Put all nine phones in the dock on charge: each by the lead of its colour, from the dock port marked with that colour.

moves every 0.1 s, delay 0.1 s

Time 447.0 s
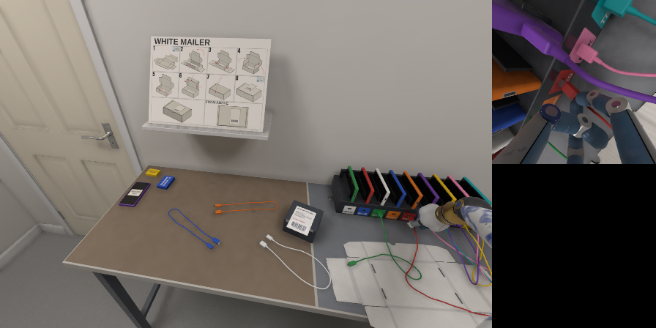C537 R661671383507584554486554417016t500528600i505508645m493508646e619598280

Rt500500501
R500499504
hold
hold
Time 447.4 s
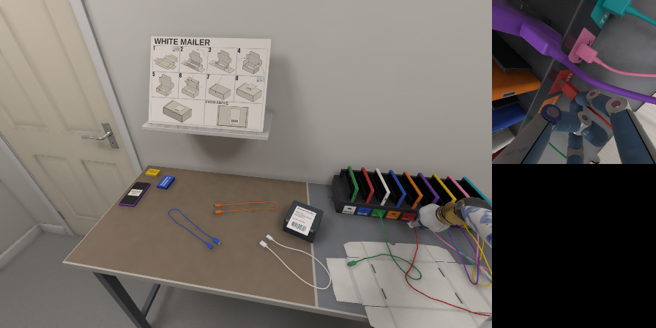C537 R661671383507584554486554417016t500528601i505508645m493508645e619598280

R501500504
hold
hold
hold
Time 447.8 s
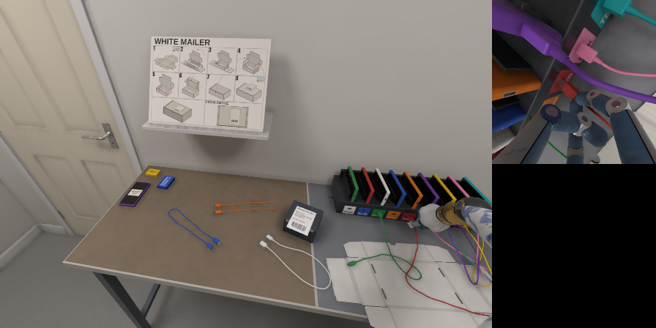C537 R661671383507584554486554417016t500528601i505508645m493508645e619598280

hold
hold
R500500501
R500499498
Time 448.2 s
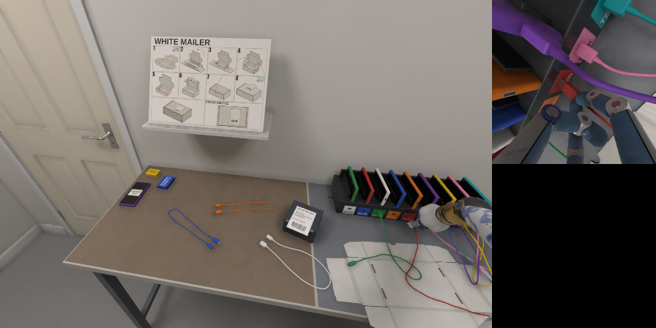C537 R660671383507584554486554417014t500528602i505507645m493506645e619598280

R500498494
R501497491t500500498
R502496490i495499498m506499497
R502495492i495501498
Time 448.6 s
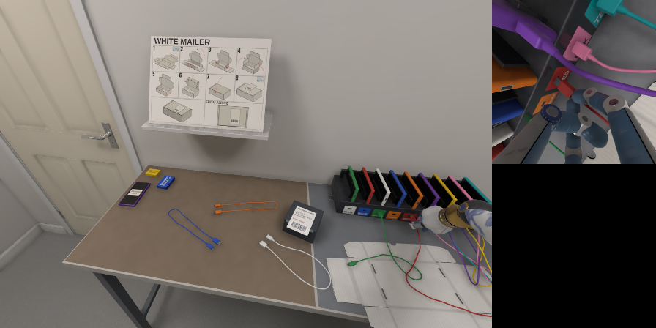C537 R661670380507584554486555418012t500528600i506503645m493503644e619596276

R501497496
Rt500500501
Rt500500502
hold
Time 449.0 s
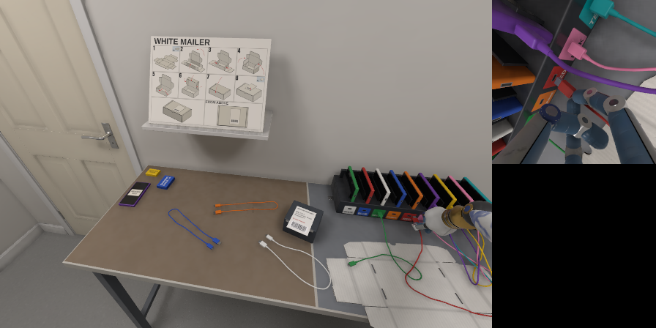C537 R661669378507584554486555417012t500528601i506503645m493503644e619595275

hold
hold
hold
hold
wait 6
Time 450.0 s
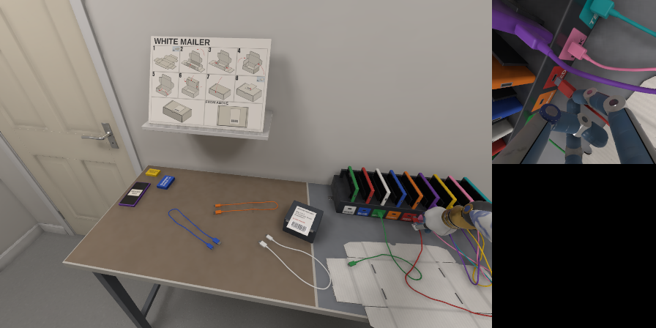C537 R661669379507584554486555417012t500528601i506503645m493503644e619595275

hold
R500500504498500500500
R500501508497500500500
R499504508
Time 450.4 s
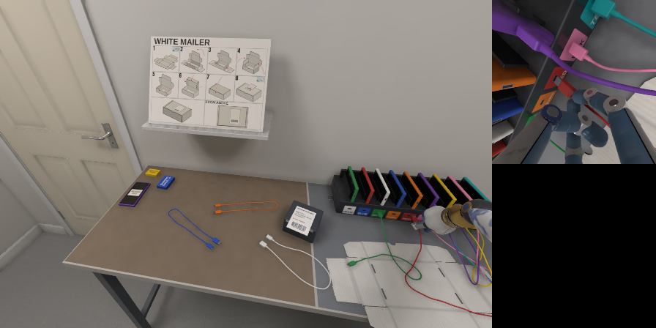C537 R661669380507585552486553416012t500528601i506503645m493503644e619596278

R497505505499500499500
R497505502
R497505503
R499502502
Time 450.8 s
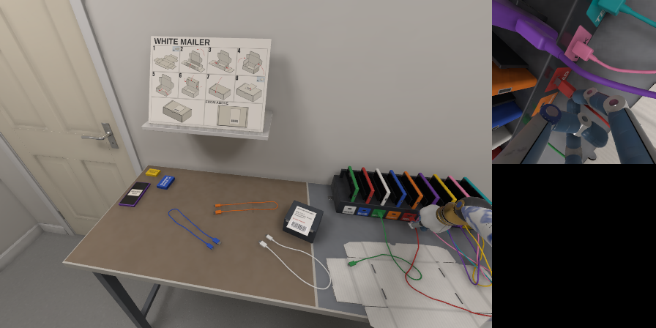C537 R660671382508585552487552416012t500528601i506503645m493503644e618597280

R500499501
R501497503
R501497507
hold
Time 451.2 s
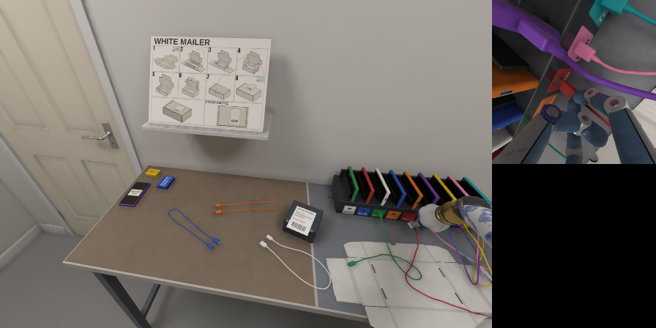C537 R660671383508585551487552416014t500528602i506506645m493506645e618598281

hold
Rt500499497
Rt500500498
R501500503
R501500505
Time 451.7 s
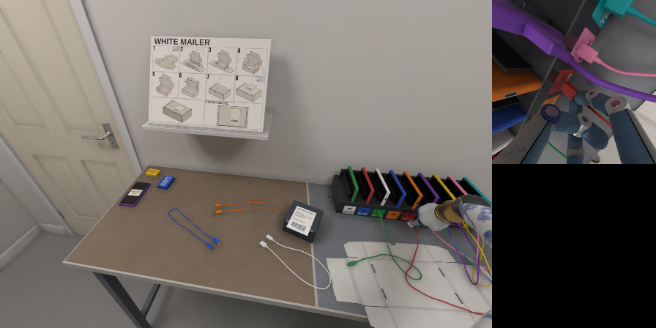C537 R661671383508585551487552416015t500528599i506507645m493507645e618598282

R501499506t500500501
Rt500500502i496495497
hold
hold
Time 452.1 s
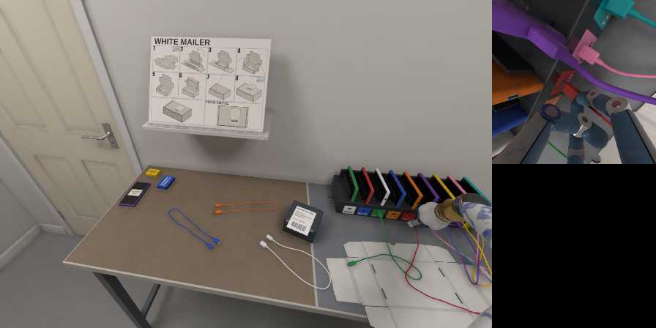C537 R661670384508586551486552415017t500528601i506509646m493509645e618599283

hold
R501501504508500499500
R501501503516500497500
R501501501519501496500
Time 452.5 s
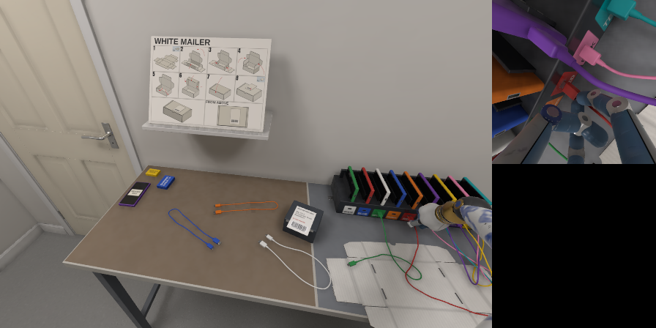C537 R661671384510578562488563423018t500528601i506509646m494510645e620598277

R500500501519500497500
R499501501519500497500
R500501502518500497500
R500500504512500498500
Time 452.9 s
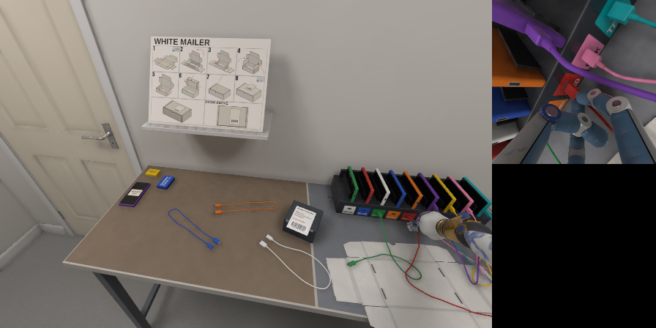C537 R661670384513562578490579439017t500528601i507508646m494510645e624602265

R500500506506500499500
hold
R499501506t500500498m502496499
Rt500499497i493499497
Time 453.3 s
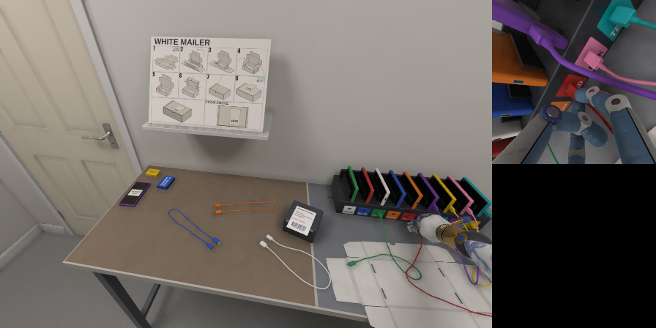C537 R661670384513558580491581443016t500528601i508504645m496510644e625604263

Ri494501498m501495499
Rm501494499
R497503506t500500501
R495504506i494501498m500495499
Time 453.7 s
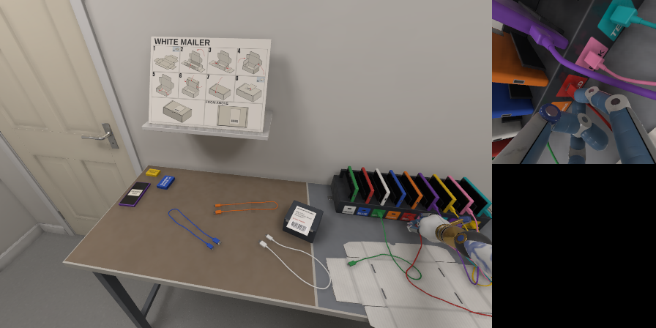C537 R661670384514558580490582443015t500527599i508504645m496510644e625604264

R496504510
R498502513
R500501514t500501502
R501501516
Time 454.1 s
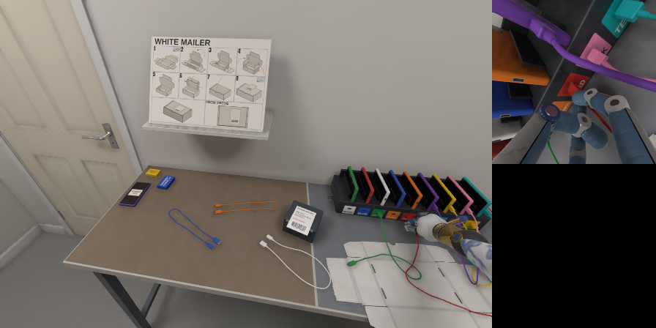C537 R660670386513558580491581443015t500527600i504504643m495513643e625604266

R502501516t500500499m500495500
R503501515
R504501514i497500499
R504502511m497489503
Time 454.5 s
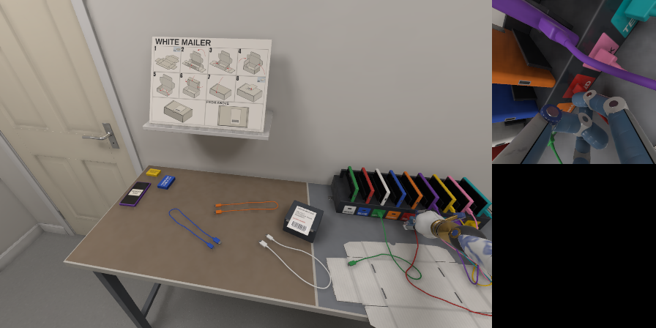C537 R660670388513559580490581442019t500528599i502505643m498520640e625604268

R503503506
R502504501t500500501m499492503
R502504497m499493502
R501503495t500500502m499495501
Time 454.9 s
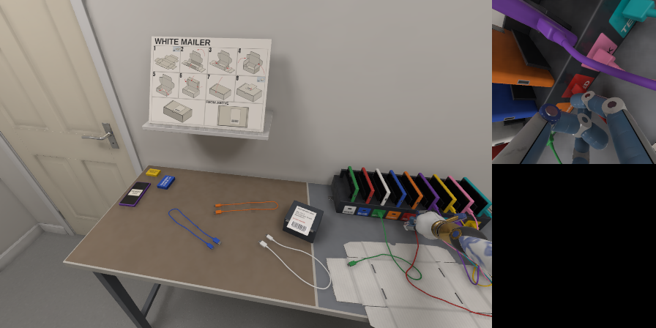C537 R660670386513558580490581443014t500528600i501502642m497515642e625604265

R500503497t500501502
hold
R500501499t500500498
hold
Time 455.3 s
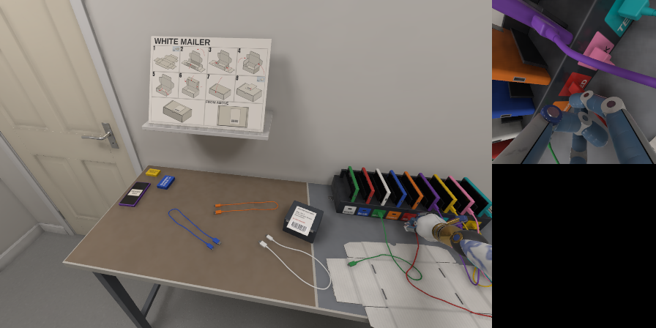C537 R660671385513558581491582443013t500528601i500501642m495513642e625604264

hold
R500502501
R501503503
R501503502t500500501
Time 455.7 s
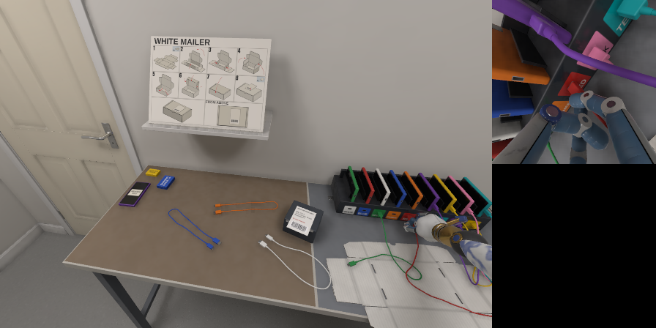C537 R660671386513558581491582443013t500528599i500501641m495513642e625604264

Rm501498500
Rt500500501i501504501m500497500
Rt500500502m500496501
Rt500500501i509505505m494504499
Rt500500498i512507506m495504499
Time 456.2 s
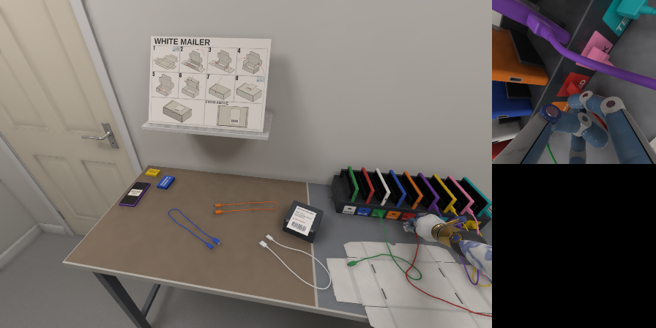C537 R660672386513558581491582443012t500528601i500500640m493512644e625605264

Ri513507507m497503499
Ri512508507
Ri511510507
Ri511512507
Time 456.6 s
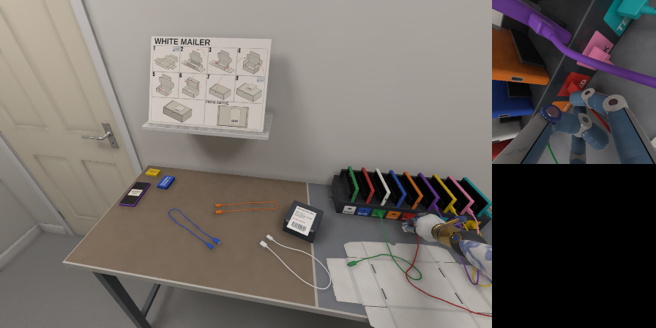C537 R660671386513557581491582443018t500528599i504501642m489515643e625605265

Rt500500501i510513506
Rt500500502i509514507
R501503501i509515506
Rt500500502i509515506
Ri509515506
Rt500500498
Ri509515506
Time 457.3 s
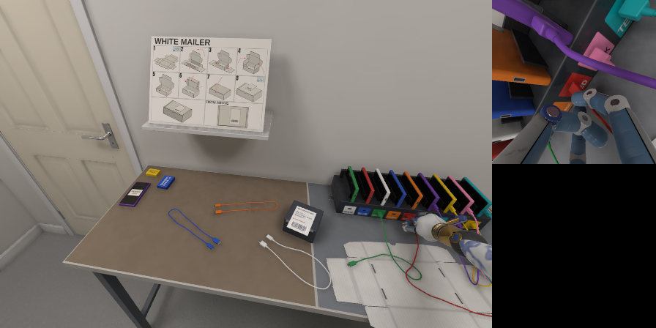C537 R660671386513557581491582444019t500528600i504503642m489515643e625604265

Rt500500499i516519508
R501505499t500500501
R502505496t500500502i517518508
R502506495t500500502i517518508
R501506496i518516507
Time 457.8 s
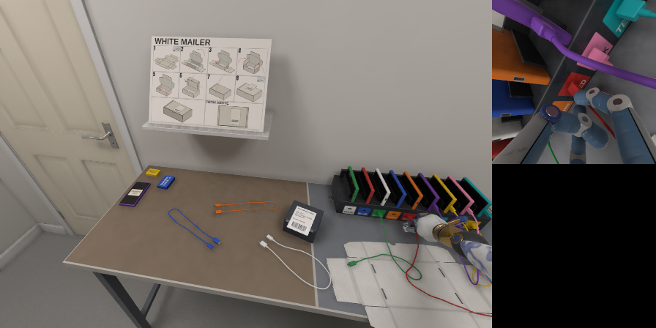C537 R660671384513557581491582443028t500528601i513513647m489515643e625605263

Ri501496500m499497502
Ri494489497m498495503
Ri491488496m498494503
Ri493492497
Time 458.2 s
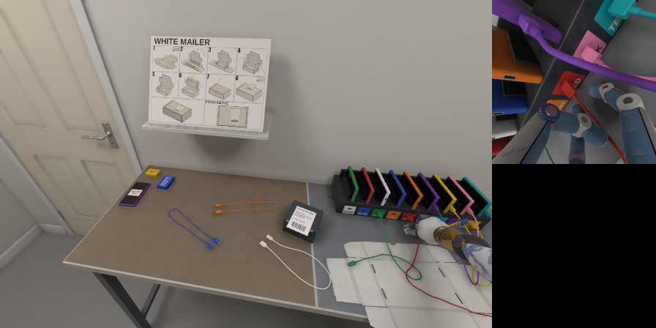C537 R660672384513558581491582443029t500528602i518513649m487512645e625605262

Rm500497502
Rm500498501
hold
hold
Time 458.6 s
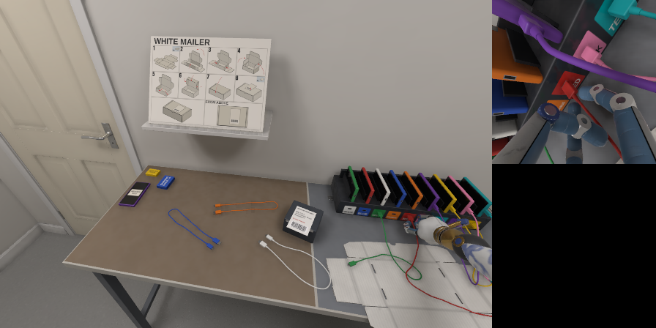C537 R660672384513558581491582443023t500528602i513508646m487508647e625605262

hold
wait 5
Ri486492494m514492493
hold
hold
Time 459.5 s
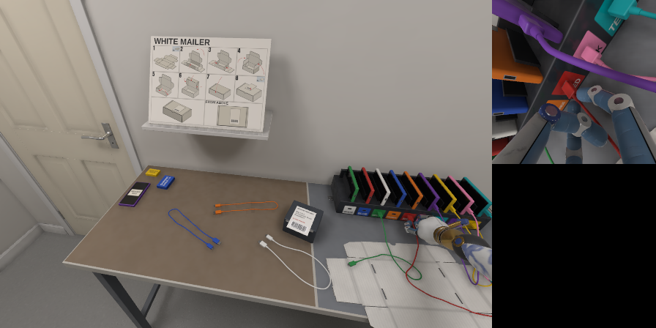C537 R660672383513558581491582443014t500528602i508503645m492504645e625605262

Ri485493491m517492490
Ri483493489m518493489
Rt500500499i483494490m517494490
Ri484496491m516496491
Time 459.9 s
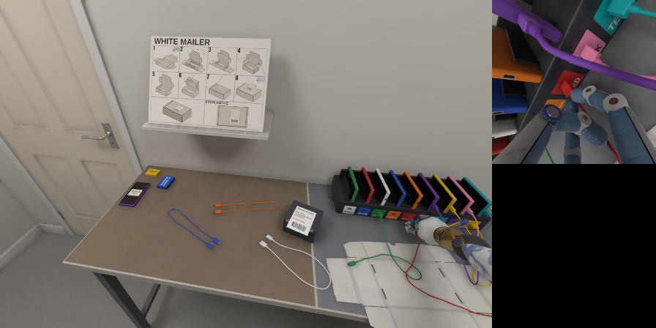C537 R660673383513558581491582443012t500528601i507500644m492500644e625605262

Ri484497491
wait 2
R500503501
R501506501
R501504506
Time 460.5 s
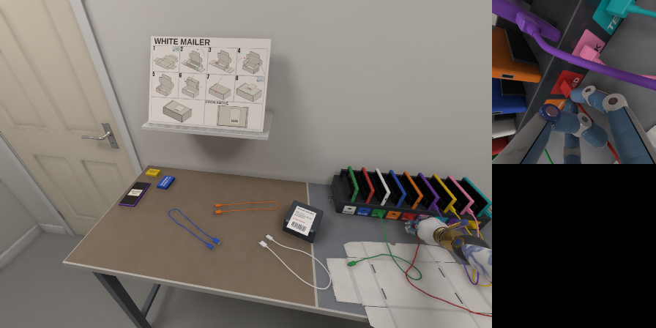C537 R660674383513558581491582443013t500528601i507500644m492500644e626606263

R502501511
R503499516t500500501
R503499520t500500499
R503499521
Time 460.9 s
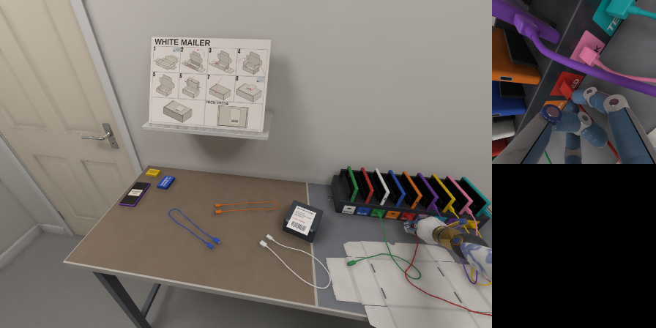C537 R661673386513558580491581443014t500528601i506504644m491505644e626607266

R503500522t500500499e497504518
R503500521
Rt500500501
R502504514
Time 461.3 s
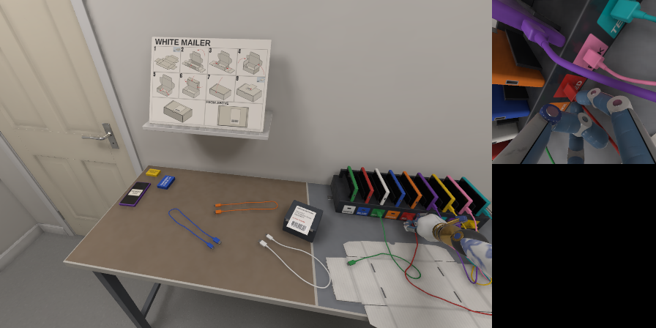C536 R661672387513559580490581442019t500528601i507508645m491510644e625605267

R501507509
R500508504
R499507501
R499505502
